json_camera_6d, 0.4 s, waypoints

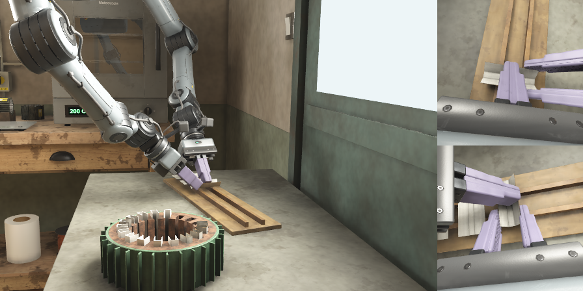R -66 97 1228, 64 65 41, 41 17 -90, 30. L -33 93 1241, 28 81 -51, -91 6 -40, 0. Base. Camera 353, 1 -98 -18
{"right": {"position": [-0.066, 0.097, 1.228], "rotation": [0.651, -0.743, 0.155, 0.407, 0.169, -0.898], "gripper": 0.030}, "left": {"position": [-0.033, 0.093, 1.241], "rotation": [0.296, -0.581, -0.758, -0.913, 0.061, -0.403], "gripper": 0.000}, "base": [0.000, 0.000, 0.000]}

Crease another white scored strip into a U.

{"right": {"position": [-0.067, 0.101, 1.229], "rotation": [0.653, -0.740, 0.158, 0.408, 0.169, -0.897], "gripper": 0.044}, "left": {"position": [-0.033, 0.095, 1.241], "rotation": [0.298, -0.577, -0.760, -0.913, 0.061, -0.404], "gripper": 0.000}, "base": [0.000, 0.000, 0.000]}
